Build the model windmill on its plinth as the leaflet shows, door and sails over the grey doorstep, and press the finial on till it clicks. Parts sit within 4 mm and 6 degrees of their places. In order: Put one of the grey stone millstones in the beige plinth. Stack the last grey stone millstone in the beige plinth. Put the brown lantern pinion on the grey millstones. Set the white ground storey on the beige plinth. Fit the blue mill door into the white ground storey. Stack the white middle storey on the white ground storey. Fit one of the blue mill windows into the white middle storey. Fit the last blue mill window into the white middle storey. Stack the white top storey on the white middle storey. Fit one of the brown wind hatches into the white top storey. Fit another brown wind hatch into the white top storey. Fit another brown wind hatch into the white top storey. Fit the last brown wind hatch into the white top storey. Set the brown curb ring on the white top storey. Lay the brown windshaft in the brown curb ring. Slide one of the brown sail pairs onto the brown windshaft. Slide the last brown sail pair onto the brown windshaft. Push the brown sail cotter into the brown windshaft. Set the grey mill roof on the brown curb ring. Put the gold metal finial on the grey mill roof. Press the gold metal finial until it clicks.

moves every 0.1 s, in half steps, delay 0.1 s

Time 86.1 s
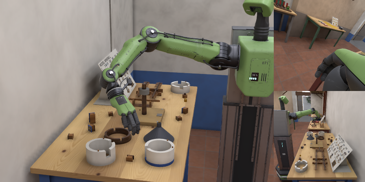C519 R495651567522597491540483410035t515522624i524571625m507572625r490540566e511580643

R519558580498486477500
R521554582498486477500
R522550583497486479500
R522548583495488480500
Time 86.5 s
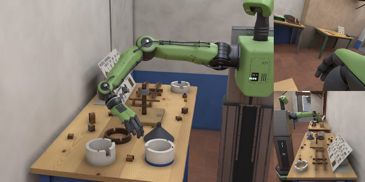C519 R499664584539592493545474415035t515522624i524571625m507572625r490540566e509592652

R525546583495488480500
R527542586497488481500
R530542586495490480500
R533540584494492481500
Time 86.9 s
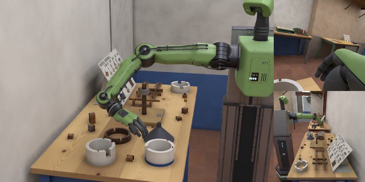C519 R504673602553585494548464420035t515522624i524571625m507572625r490540566e509602660

R535536577494492484500
R535532565493494487500
R529526547495498491500
R521518529497500494500
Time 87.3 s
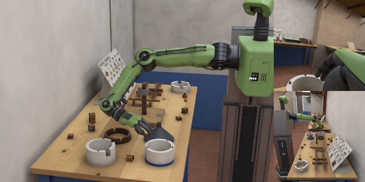C519 R511681619563577492547454425035t515522624i524571625m507572625r490540566e510609668

R512508513
R505502506
hold
R500498500500500500500
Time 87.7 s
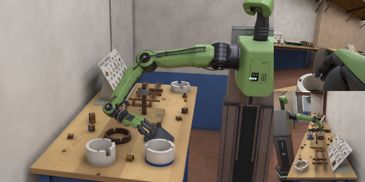C519 R514684623565575491546452425035t515522624i524571625m507572625r490540566e511611671

R501500499
R503508500501502501500
R506516503501502504500
R507526505501504507500
R508532506501508507500
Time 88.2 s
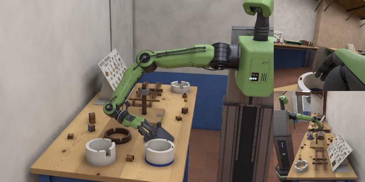C519 R515686623564576491546453425035t515522624i524571625m507572625r490540566e511611671

R506534503501508510500
R503530503501508510500
R501522501501506507500
R500514500501504504500
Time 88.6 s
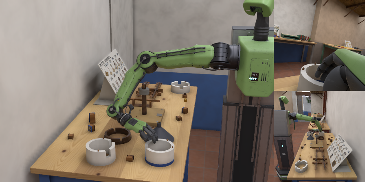C519 R516692624559580488544456422035t515522624i524571625m507572625r490540566e512613674

R500508497501502504500
hold
hold
R500498500
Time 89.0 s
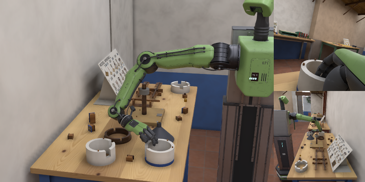C519 R516695624557582488544458421035t515522624i524571625m507572625r490540566e512613674

Rt500504500i500497500m500497500
Ri500496500m500496500
R500500500500500500500t500504500m500496500
Rt500504500i500496500m500496500
Ri500496500m500496500
Rt500503500i500496500m500496500
